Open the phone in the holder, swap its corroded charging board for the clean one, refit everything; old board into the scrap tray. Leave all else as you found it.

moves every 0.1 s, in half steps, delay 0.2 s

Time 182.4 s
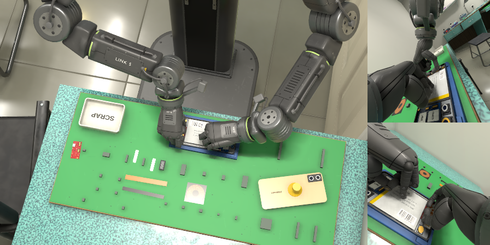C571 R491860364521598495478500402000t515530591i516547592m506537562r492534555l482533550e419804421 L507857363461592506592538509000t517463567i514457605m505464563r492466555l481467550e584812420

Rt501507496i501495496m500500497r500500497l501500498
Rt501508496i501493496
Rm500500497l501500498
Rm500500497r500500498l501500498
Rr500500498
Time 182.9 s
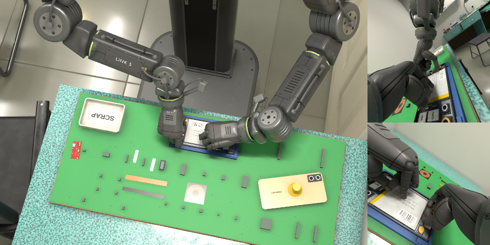C571 R491860364521598495478500402000t514530590i515547592m506537559r492534552l483533548e419804421 L507857363461592506592538509000t517463567i514457605m505464563r492466555l481467550e584812420

Rm500500497r500500498l500500498
hold
Rm500500498r500500498l500500498
R499502503m500500498r500500498
R499502503506500498500
R498500501508500499500e500492489
R498500501510500498500m500501498r500501499l500501499
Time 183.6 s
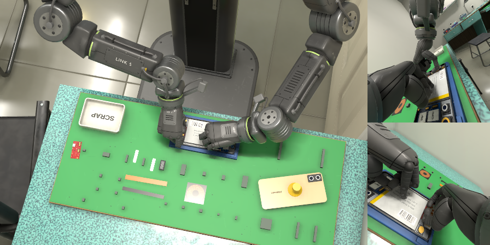C571 R491860364521598496478500402000t514530590i515547592m506537554r492534549l482533544e419804421 L507857363461592506592538509000t517463567i514457605m505464563r492466555l481467550e584812420

R500500500510500498500
R500500500510500498500
R498500501510500498500
R498500501510502498500r499501499l500501500
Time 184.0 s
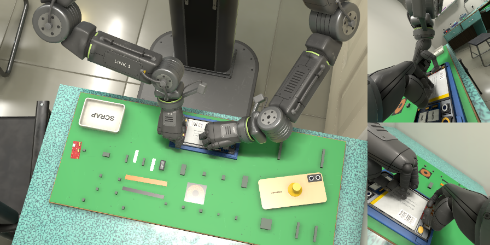C571 R491860364522598501479506402000t514530590i515547592m506538552r492535548l482534543e419802420 L507857363461592506592538509000t517463567i514457605m505464563r492466555l481467550e584812420

R500500500510502498500
R500498500510500498500
R498498501507500497500
R498500501r500501499l500501499
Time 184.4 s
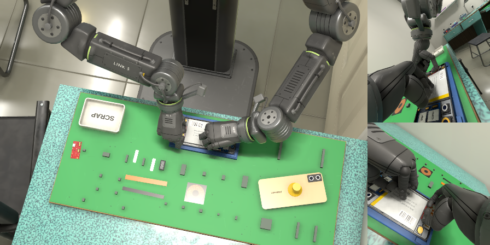C571 R491859364523597506478511403000t514530590i515547592m506538552r491536547l482534543e419802419 L507857363461592506592538509000t517463567i514457605m505464563r492466555l481467550e584812420

Rt501505498i501495497
Rt501503499i501496498m500500501r500500501l501500500
Rm500499502l500499501
Rl500499502
R501500502t501504498
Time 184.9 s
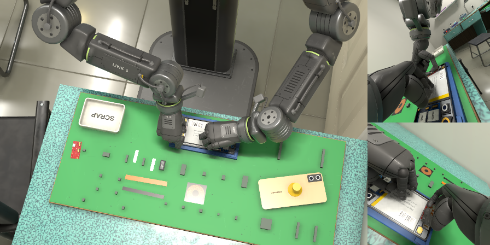C571 R491859364523597508478513403000t515530591i516547592m506538553r491536547l482535543e419801419 L507857363461592506592538509000t517463567i514457605m505464563r492466555l481467550e584812421

R501500504t500505498i500497499
Rt500504498i500497499m500501499l501501499
R500500506t499502501i500499501m499500508r500498507l501498506
Rt500503501l501498506
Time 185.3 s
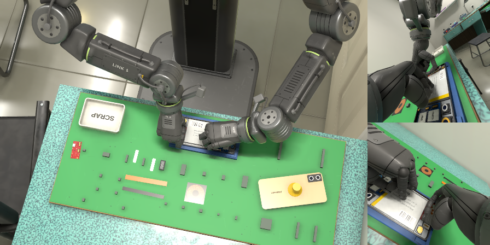C571 R492859365523597508478513403000t515533589i516543590m506537554r491536548l481534544e419802419 L507857363461592506592538509000t517463567i514457605m505464563r492466555l481467550e584812421

Rt500503501i500499501
Rt500501499i500499499
Rt500502498i500497498m500500499r500500499l500501499 L498500501500500500500
Rm500500497r500500498l500500498
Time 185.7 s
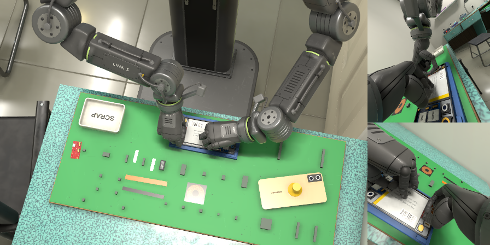C571 R492859365523597508478513403000t515534591i516544592m505537562r491534555l482532550e419802419 L507857363461592506592538509000t517463567i514457605m505464563r492466555l481467550e584812421

Rr500500497
Rm500500497l500500498
Rr500501498
hold
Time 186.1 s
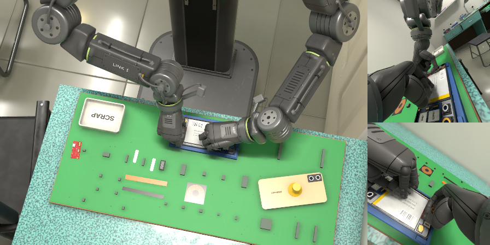C571 R492859365523597508478513403000t514534590i516543591m505537558r491534552l482533548e419802419 L507857363461592506592538509000t517463567i514458605m505464563r492466555l481467550e584812421

R499496503t500499500i500501500m500500501r500501500l501500500
R499490503t500492502i499509501m500500502r500500502l501500501
R496486506493500505500t500487501i498515501 Li500496500
R492484512487500511500t500488501i498514500m500500502l500500501
R487486518483498517500m500500502r500500502l500500502
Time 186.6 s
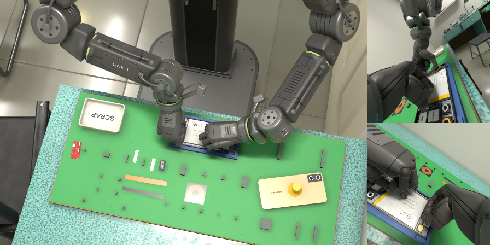C571 R491858365523597507478512403003t514528591i515550592m505537559r492534553l482533548e419802419 L507857363461592506592538509000t517463567i514457605m505464563r492466555l481467550e584812421

R488486519483498517500t500497499m500500503
R491490516488500513500m500500502
Rr500499501 Li499496500
hold
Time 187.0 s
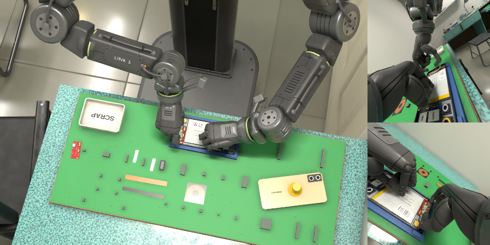C571 R489856368514599498478501402015t514520591i514559591m505537562r492534555l482533550e418802420 L507857363461592506592538509000t517463567i514457605m505464563r492466555l481467550e585812421

Li499496500
Li499496500
hold
Li499496500
Li499496500
Li499496500
Li499496500
Li499496500
R501500502 Li499496500
Li499496500
Li499496500
Li499496500
Rt500505500i500495500 L501502502i499496500
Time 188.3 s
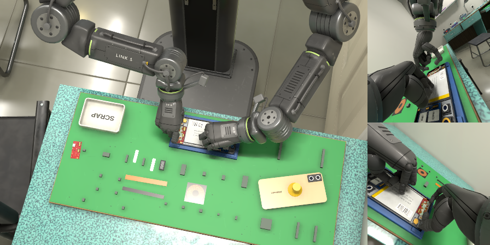C571 R489856368513599497478500403015t514520590i514559591m505537562r492533555l482533550e418802420 L507857363461592506592538509000t517463567i514457605m505464563r492466555l481467550e584812421

L501506502i499496500
R497504503 L499508503
R495512504i500495500 Li499497500
R493520505
R494522502t500501500i500497500
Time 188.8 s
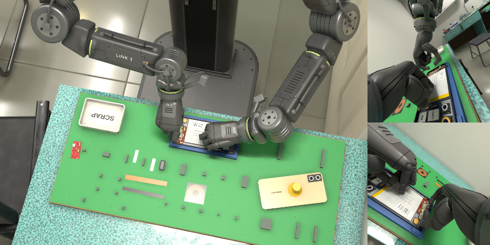C571 R489856368513599497478500403008t514525590i515555591m505537562r492533555l482533550e418802421 L507857363461592506592538509000t517463567i514457605m505464563r492466555l481467550e584812421

R496520501t500502500
Rt500501500
Rt500500499i500497499m500500499r500500499
Rt501503499i501494498m500500497r500500498l500500498
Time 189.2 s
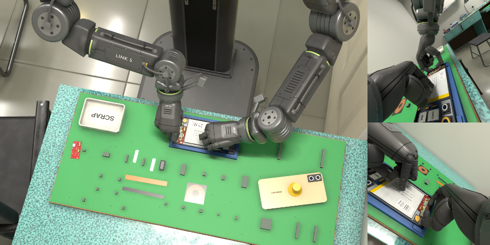C571 R489860368513599497478500403005t514527590i515551592m505537562r492533555l482533550e418803422 L507857363461592506592539509000t517463567i514457605m505464563r492466555l481467550e584812421

Rt501506498i502492496r500500497
Ri501494497m500500497l501500498
Rt500499502i499503502m500500502r500500502l500500502 Li500498500
Rt500497502i499506502r500500502l500500502
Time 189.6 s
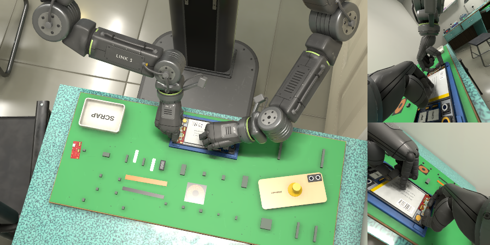C571 R488860368513599497478500403000t515529589i516547590m505537560r492533553l482533548e419803422 L507857363461592506592539509000t517463567i514457605m505464563r492466555l481467550e584812421

Ri499507502
R499498503t500496502i500503500m500500502
Rm500500501r500500501
R500500500t499496502
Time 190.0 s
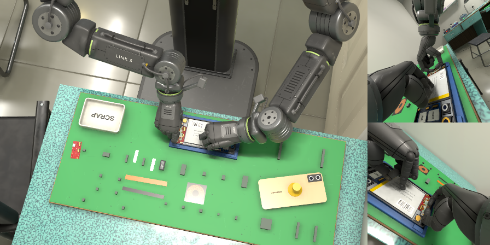C571 R488860368513599497478500403003t515529589i515553592m505537562r492533555l482533550e418803422 L507857363461592506592539509000t517463567i514457605m505464563r492466555l481467550e584812421

R500502500t499496502
R500504500t499496502
hold
R499506503
Li499498500
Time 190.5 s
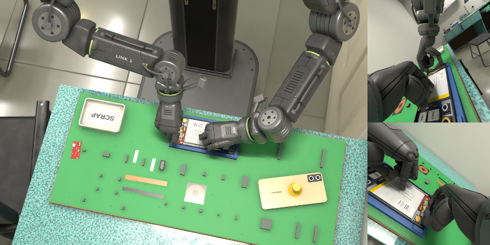C571 R489860368513599497478500403005t515527590i515553592m505536562r492533556l482533550e419803422 L507857363461592506592539509000t517463567i514457605m505464563r492466555l481467550e584812421

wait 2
Rt500502501i500496500
Rt500503501i500495500
Rt500503501i500495500
Rt500502501i501495500
Rt500502501i501495500
Rt500499500i500499499
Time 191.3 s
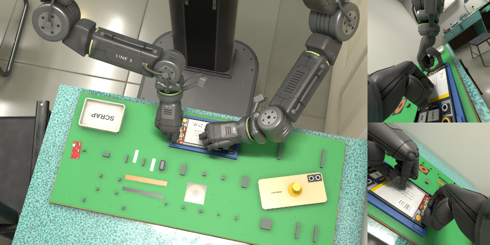C571 R489860368513599497478500403000t515530590i515548592m505536562r492533556l482533550e419803422 L507857363461592506592539509000t517463567i514457605m505464563r492466555l481467550e584812421

Rt500502499i500497498m500500499r500501498l500500499
Rt500502498i500497497m500500497r500500497l501500498
Rt500504499i501495498 Li499497500
Rt500505499m500500497r500500498l501500498 Li499497500
Ri501494497m500500497r500500498l500500498 Li499497500
Rt500506498i501493497r500500498 Li499497500
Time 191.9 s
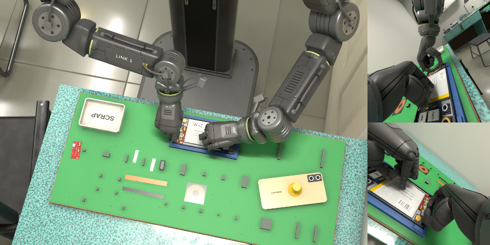C571 R488860368513599497478500403000t515529589i516547592m505537559r492533553l483533548e419803422 L507857363461592506592539509000t517463567i514457605m505464563r492466555l481467550e584812421

hold
Rm500500497r500500498l501501498
hold
R498504501502500499500
R500502500506500500500m500500498r500501498l500500498
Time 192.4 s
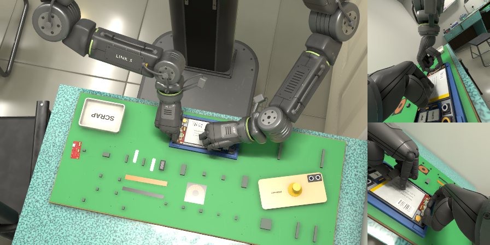C571 R488860368513599497478500403000t515529590i515547592m505537556r492533550l482533546e419803422 L507857363461592506592539509000t517463567i514457605m505464563r492466555l481467550e584812421

R500500500510500498500 Li499498500
R500498500512500498500e498490488
R500496500512500498500t501507497m500501499r500501499l500501499
R500494500512500498500
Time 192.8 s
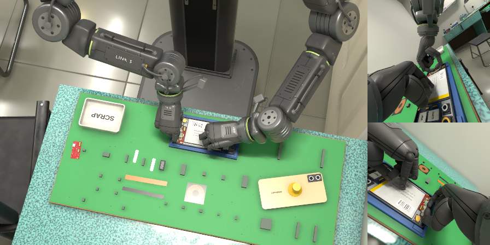C571 R488860368513599501478504403000t515529590i515547592m505537554r492534548l482534544e419803421 L507857363461592506592539509000t517463567i514457605m505464563r492466555l481467550e584812421

R499492498510500498500
R500494500509500496500 Li499497500
R499496503507500497500r499501499 Li499497500
R500498504 Li499497500
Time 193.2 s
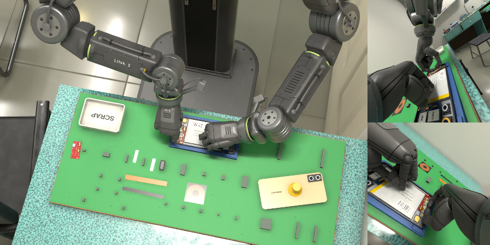C571 R489859368515599507478510403000t515529590i515547592m505538553r492535548l482535543e419802419 L507857363461592506592539509000t517463567i514457605m505464563r492466555l481467550e584812421

R501498508 Li499497500
R502498510 Li499497500
R500494513 Li499497500
R501490508
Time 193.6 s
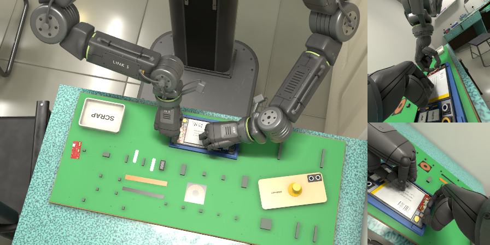C571 R489859369516598510478514403000t515530590i515547592m505538553r491536547l482535543e418801419 L507857363461592506592539509000t517463567i514457605m505464563r492466555l481467550e584812421

R500484504
R498476501 Li499498500
R484468504
R465462509
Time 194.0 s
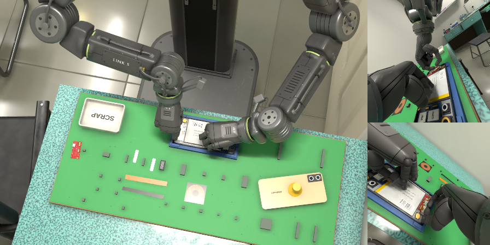C571 R489857370516598510478514403000t515530590i515547592m505538553r491536547l482535543e418801419 L507857363461592506592539509000t517463567i514457605m505464563r492466555l481467550e584812421

R429468516498498501500e431474521
R398480523496498501500e408468541
R374492528494498502500e394462559
R364500531494500502500e392458572
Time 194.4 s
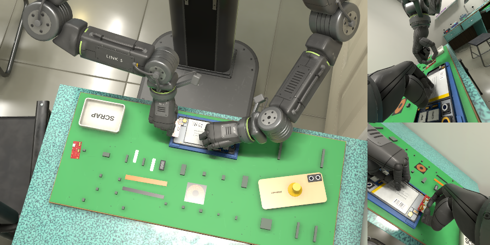C571 R482851371516598509478513403000t515530590i515547592m505538553r491536547l482535543e408798422 L507857363461592506592539509000t517463567i514457605m505464563r492466555l481467550e584812421

R363500532494500502500e397452579
R364500531494500502500e407448582
R375500530e419448581
R386500526496498501500e434448574 L501508502
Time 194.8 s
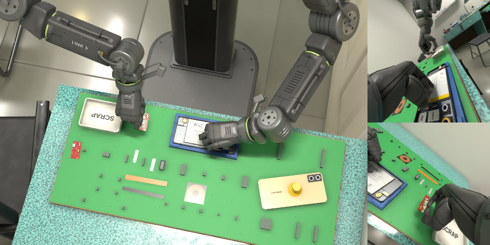C571 R462851375515599506479509403000t515530590i515547592m505538553r491536547l482535543e395792431 L507857363461592506592539509000t517463567i514458605m505464563r492466555l481467550e584812421

R413510520496498501500e455462557
R443524513e477480534
R471526509
R489518504
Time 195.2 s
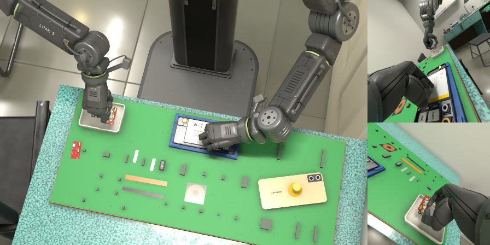C571 R441852380514599504479506402000t515530590i515547592m505538553r491536547l482535543e382783446 L507857363461592506592539509000t517463567i514457605m505464563r492466555l481467550e584812421

hold
Li499497500
hold
hold
